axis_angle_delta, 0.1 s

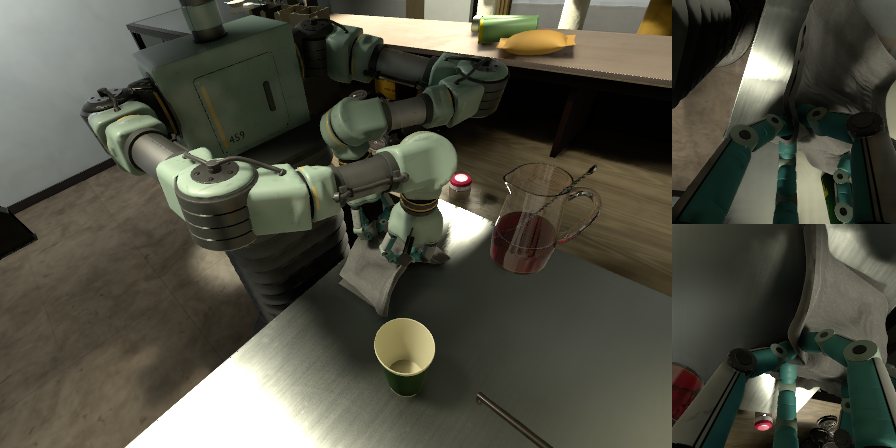R 459 98 1001, -11 -1 -99, -99 -5 11, 15, tips 0 5 143, 15 15 144, -16 13 143. L 339 95 1002, 12 0 -99, 46 89 6, 13, tips 0 21 144, -4 3 143, -17 -6 143. Camera 769 -218 1519, -65 35 -68, 59 79 -15

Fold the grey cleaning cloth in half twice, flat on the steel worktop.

right position: -0.8 -1.0 4.8; rotation: -0.01 0.01 -1.00 4.0; gripper: 1.4; thumb: 0.0 2.0 -1.5; index: -2.4 -2.0 -1.9; middle: 2.4 -1.8 -1.7
left position: -0.6 0.0 4.7; rotation: -0.02 0.02 -1.00 3.5; gripper: 1.5; thumb: 0.0 -2.2 -1.2; index: -2.7 1.4 -2.6; middle: 2.7 1.1 -1.7
